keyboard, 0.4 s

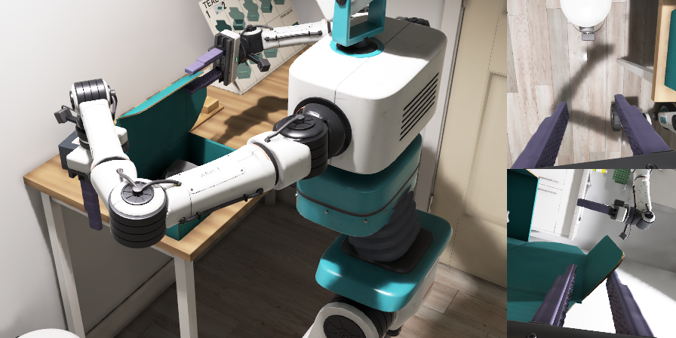R -149 837 1580, -56 0 -83, 9 -99 -6, 42. L -290 908 1159, 0 100 0, 44 0 90, 64. Base. Camera 1106, 0 57 82, 100 0 0

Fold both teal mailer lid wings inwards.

R> d18 r7 w27 i1 j1 x3 L> a5 r1 w8 i2 q5 l6 x3
